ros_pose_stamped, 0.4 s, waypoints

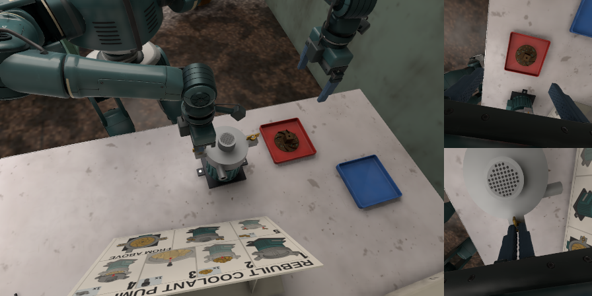R 497 -35 168, 1 -1 -100, 93 -37 1, 5. L 551 292 252, 0 0 -100, 92 -38 0, 110. Base. Camera 756 -215 705, -35 36 -86, 62 78 7
right_pose: {position: {x: 0.4975, y: -0.0349, z: 0.1685}, orientation: {x: 0.828, y: 0.561, z: 0.001, w: 0.005}}
right_gripper: {position: 0.0052}
left_pose: {position: {x: 0.5509, y: 0.2924, z: 0.2523}, orientation: {x: -0.831, y: -0.556, z: -0.001, w: 0.001}}
left_gripper: {position: 0.1097}
base: {forward: 0.0000, left: 0.0000, turn_left: 0.000}

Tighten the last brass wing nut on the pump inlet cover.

right_pose: {position: {x: 0.4975, y: -0.0349, z: 0.1695}, orientation: {x: 0.832, y: 0.554, z: 0.001, w: 0.005}}
right_gripper: {position: 0.0242}
left_pose: {position: {x: 0.5508, y: 0.2924, z: 0.2524}, orientation: {x: -0.831, y: -0.556, z: -0.001, w: 0.001}}
base: {forward: 0.0000, left: 0.0001, turn_left: 0.000}
